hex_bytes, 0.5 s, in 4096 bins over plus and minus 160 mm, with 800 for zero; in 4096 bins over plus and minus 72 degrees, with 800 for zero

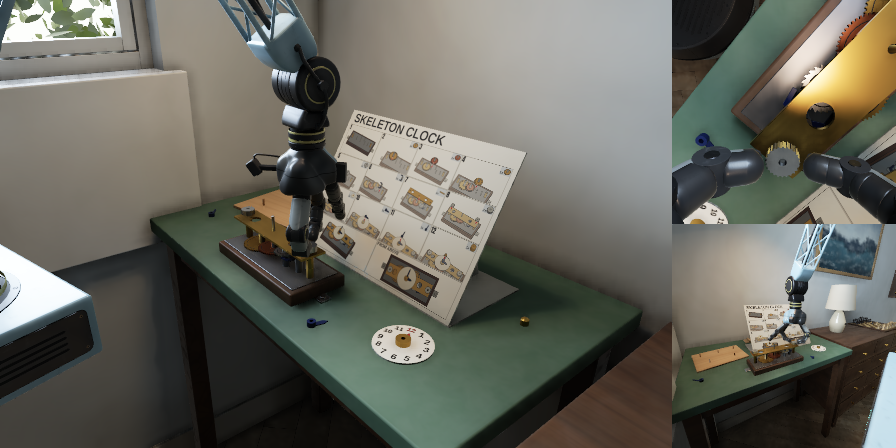R -47 402 826, 0 100 -1, 20 1 98, 29, tips 0 -28 158, 30 124 157, 0 25 160, -30 124 157. Base. Camera 494, 0 40 92, 100 0 0

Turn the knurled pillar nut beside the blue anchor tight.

8008008008007FF7F6E5C8008388008008008008007A1801800800800800800800
